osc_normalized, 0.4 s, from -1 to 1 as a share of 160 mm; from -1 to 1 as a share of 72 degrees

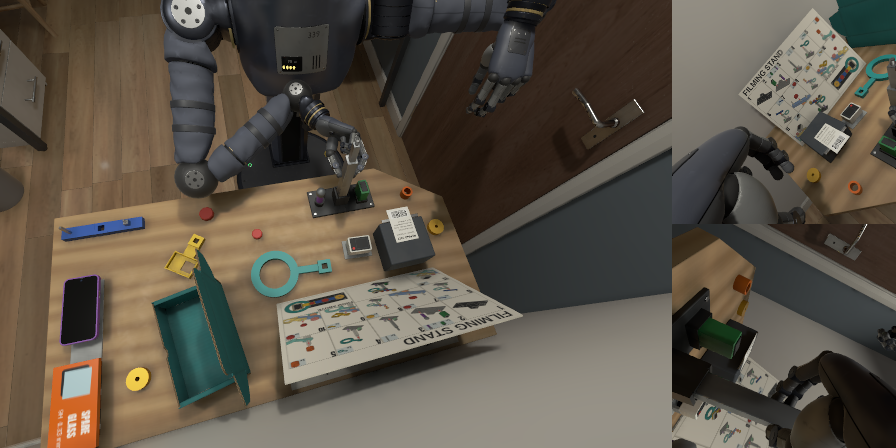R 398 55 145, 97 -12 -21, 14 98 10, 19, tips 15 29 124, 24 61 125, 6 64 124, -10 42 56, -22 42 51. L 380 300 332, 0 0 -100, -94 34 0, 37, tips 15 -21 124, 24 -72 126, 6 -73 126, -10 -40 66, -21 -39 59. Base. Camera 750 -140 784, -33 20 -92, 24 96 12

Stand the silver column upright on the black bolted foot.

[-0.004, -0.004, -0.059, 0.000, 0.000, 0.000, 0.92, 0.000, 0.000, 0.000, 0.000, 0.000, 0.000, 0.000, 0.000, 0.000, 0.000, 0.000, 0.000, 0.000, 0.000, 0.000, 0.000, 0.000, 0.000, 0.000, 0.000, 0.000, 0.23, 0.000, 0.000, 0.000, 0.000, 0.000, 0.000, 0.000, 0.000, 0.000, 0.000, 0.000, 0.000, 0.000, 0.000, 0.000, 0.000, 0.000, 0.000]
